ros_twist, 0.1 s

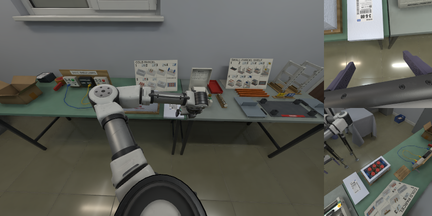R 703 -165 167, 47 2 -88, 8 -100 2, 110. Base. Camera 252 -2 661, 72 -2 -70, -3 -100 0

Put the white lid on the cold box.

twist: {linear: {x: 0.122, y: 0.055, z: -0.117}, angular: {x: -0.01, y: -0.65, z: 0.18}}
gripper: {position: 0.110}
cmd_vel: {linear: {x: 0.000, y: 0.000}, angular: {z: 0.00}}
